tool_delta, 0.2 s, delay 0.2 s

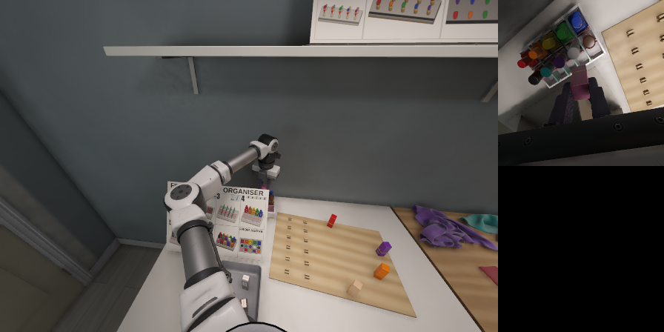R 72 518 574, 0 100 0, 89 0 -46, 22. Base. Camera 712, 0 57 82, 100 0 0

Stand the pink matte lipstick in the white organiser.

R474427502500500468478 B500500500
